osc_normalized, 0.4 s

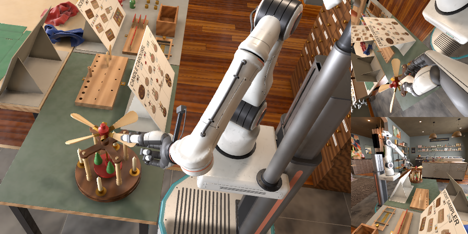R 426 165 271, 94 -20 -29, -35 -59 -73, 23, tips 22 44 176, 34 89 178, 9 89 178, -14 57 94, -30 56 85. Base. Camera 286 770 1059, 1 -68 -74, -99 -10 9

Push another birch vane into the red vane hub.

[-0.255, -0.049, 0.148, 0.141, -0.023, -0.193, 0.65, 0.000, 0.000, 0.000, 0.000, 0.000, 0.000, 0.000, 0.000, 0.000, 0.000, 0.000, 0.000, 0.000, 0.000, 0.000, 0.000, 0.000, 0.000]
